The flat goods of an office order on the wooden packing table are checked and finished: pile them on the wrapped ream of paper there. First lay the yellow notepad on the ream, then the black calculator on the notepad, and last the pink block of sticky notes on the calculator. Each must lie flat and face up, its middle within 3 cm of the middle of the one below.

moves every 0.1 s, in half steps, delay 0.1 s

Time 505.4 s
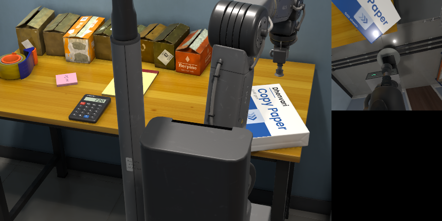C532 R568674580500600500596500471040e530606504

hold
R494506512
R483514531
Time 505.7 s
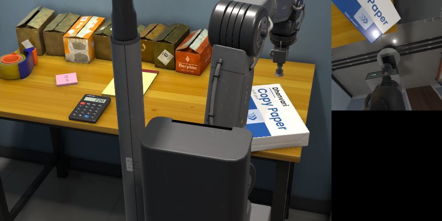C532 R567675581500600500596500471040e530606505

R472526554500502500500
R460536572500504500500
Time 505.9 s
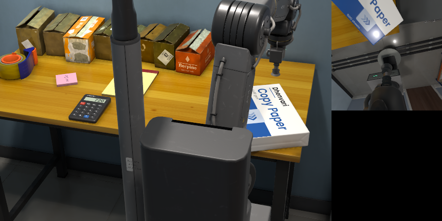C532 R564677587500600500595500470040e533607508

R453542583500506500500
R451542587500506500500
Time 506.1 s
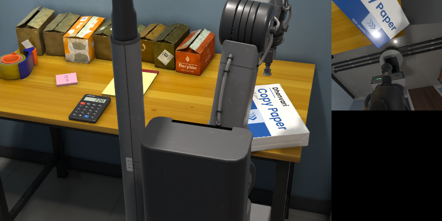C532 R559682596500600499595500468040e537609515

R451544587500506500500
R451546587503508501500
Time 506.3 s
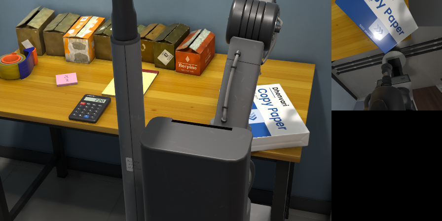C532 R554687606500600499594500466040e540612524

R450546586503508501500
R452546585502506499500
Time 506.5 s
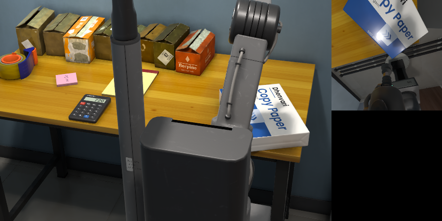C532 R549692616500600500593500463040e541617532

R453548586500506500500
R453550586501508502500
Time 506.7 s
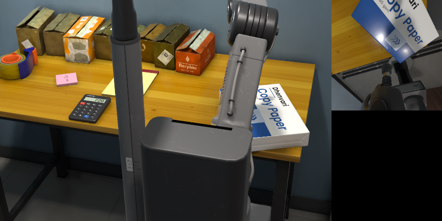C532 R543697625500600499592500461040e541623542

R453552583503508501500
R455554582502508499500
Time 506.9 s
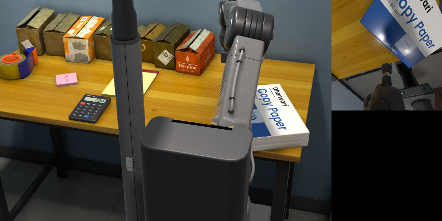C532 R538703635500600500591500458040e540630551

R455556582502506499500
R455560582502506499500
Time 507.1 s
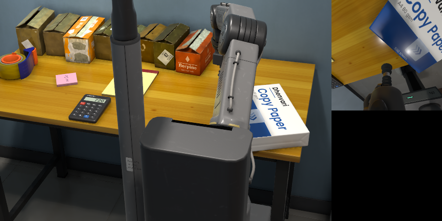C532 R533709644500600499589500455040e537640559

R461556573502506499500
R467552564501506502500
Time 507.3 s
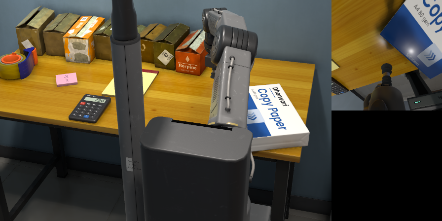C532 R528716652500600499588499453040e533651567

R474542550
R481532535502502499500
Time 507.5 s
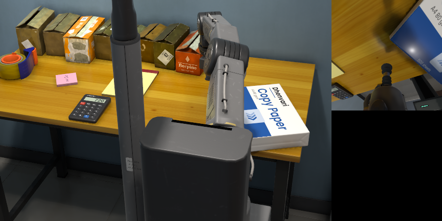C532 R525721658499600499587500452040e530662572

R489518520
hold
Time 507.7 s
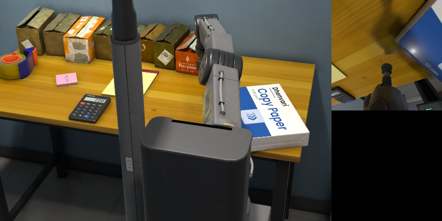C532 R524723661500600500587500451040e527668574

hold
hold
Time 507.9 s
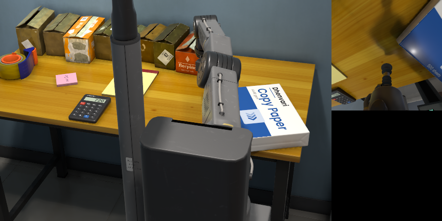C532 R524723661500600500587500451040e527668574

hold
B500501500
B500507500
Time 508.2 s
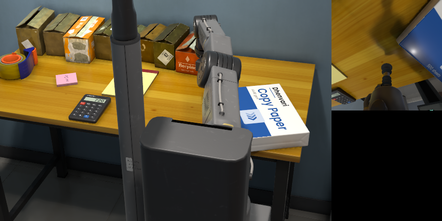C532 R524723661500600500587500451040e527668574

B500518500
B500531500
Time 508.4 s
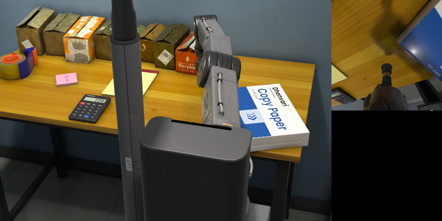C532 R522723661500600500587500451040e524668575

B500542500
R498500501 B500551499
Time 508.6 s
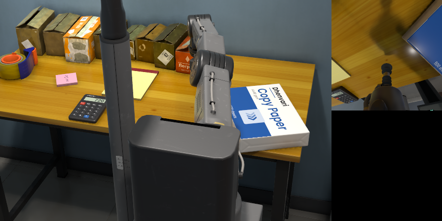C532 R515723664500600500587500451040e515668577

B500557499
B500561499
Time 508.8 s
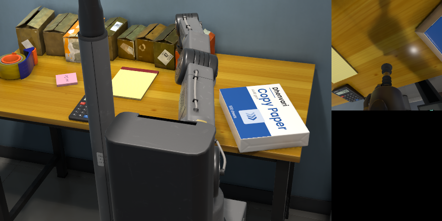C532 R500723668500600500587500451040e503668581

B500563500
B500562500
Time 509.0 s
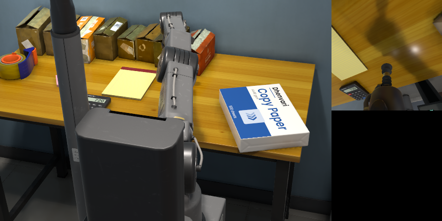C532 R487723672500600500587500451040e490668585

B500559499
B499553499
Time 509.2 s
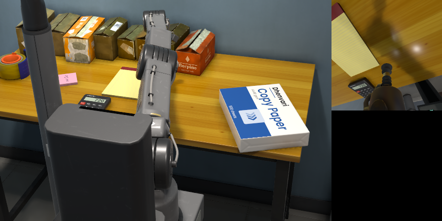C532 R474723676500600500587500451040e477668589

B499545500
B501536500
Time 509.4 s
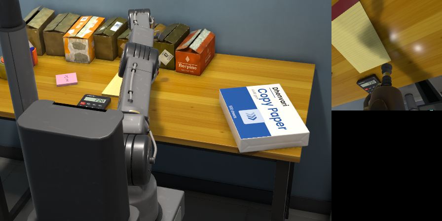C532 R464723679500600500587500451040e467668592

B500525500
B499513500
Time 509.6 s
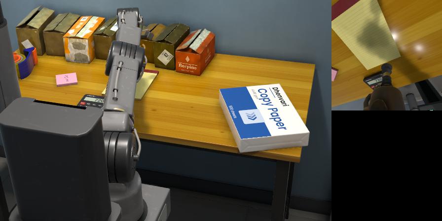C532 R459723681500600500587500451040e461668594

hold
hold
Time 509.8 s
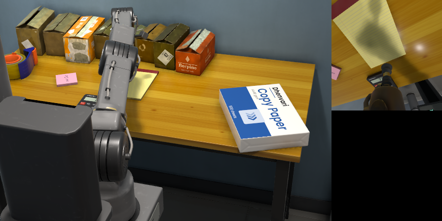C532 R457723681500600500587500451040e460668594

hold
hold
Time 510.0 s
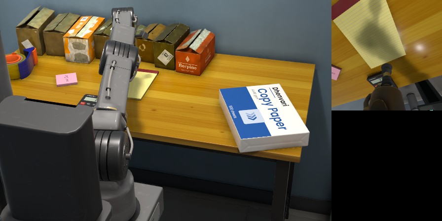C532 R458723681500600500587500451040e460668594

hold
R500518500
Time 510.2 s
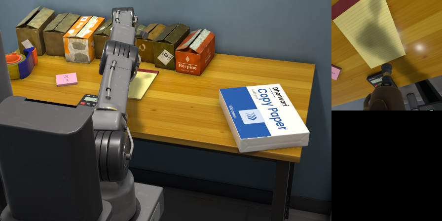C532 R457723681500600500587500451040e460668594

R500538500
R500556500
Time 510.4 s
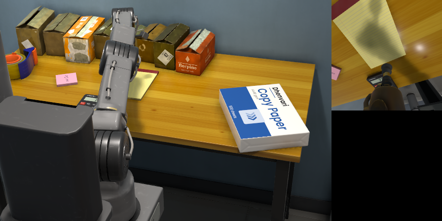C532 R457726681500600500587500451040e460669594

R500564500
R499560503
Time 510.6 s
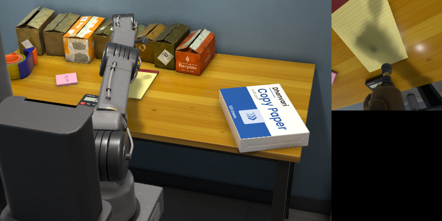C532 R457732681500600500587500451040e461672595

R498546501
R500530500
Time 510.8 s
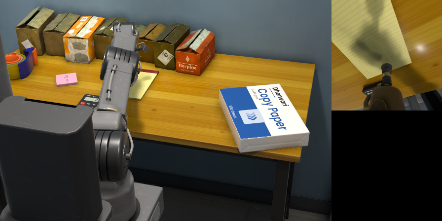C532 R457738681500600500587500451040e460675595

R502522499500500500460
R500516500
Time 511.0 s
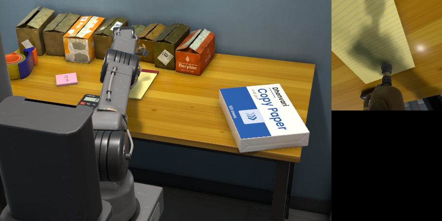C532 R457741681500600500587500451040e460676596

R500510500
R500506500
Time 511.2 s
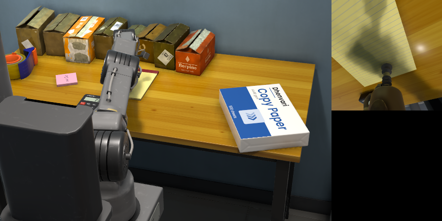C532 R457743681500600500587500451000e460677596

hold
hold
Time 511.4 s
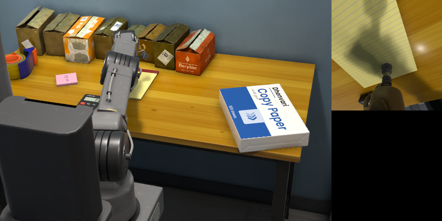C532 R457743681500600500587500451000e460677596

R498480490
R497454478
